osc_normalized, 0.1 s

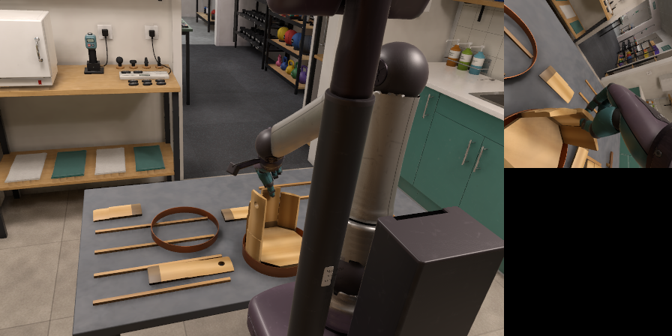R 476 4 149, 1 -35 -94, 100 0 1, 1, tips 15 35 124, 16 58 126, 7 44 66, -10 41 59, -21 40 53. Base. Camera -414 386 729, 83 -30 -47, -30 -95 7

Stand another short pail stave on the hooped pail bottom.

[-0.003, -0.001, -0.014, 0.000, 0.000, 0.000, 1.00, 0.000, 0.000, 0.000, 0.000, 0.000, 0.000, 0.000, 0.000, 0.000, 0.000, 0.000, 0.000, 0.000, 0.000, 0.000, 0.000, 0.000, 0.000]
